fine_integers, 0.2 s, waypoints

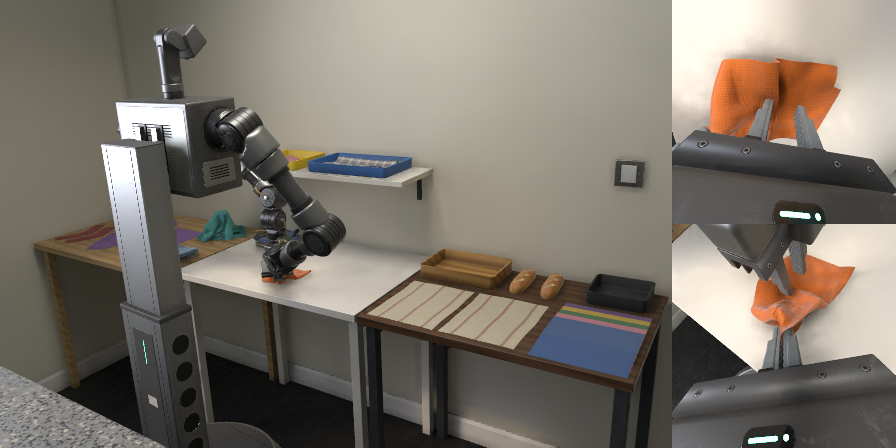R 358 -48 842, 51 57 -64, 75 -67 0, 2. L 445 8 836, 15 3 -99, 98 9 16, 31. Base. Camera -1066 -1552 1645, 73 62 -29, 63 -77 -6
35844,-4773,84172,-23471,-10494,-10945,243,44485,784,83564,20470,22488,1908,3106,0,0,0

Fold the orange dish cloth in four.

35854,-4783,84177,-23467,-10493,-10954,0,44777,937,84752,20509,22531,1803,3506,1,0,-1
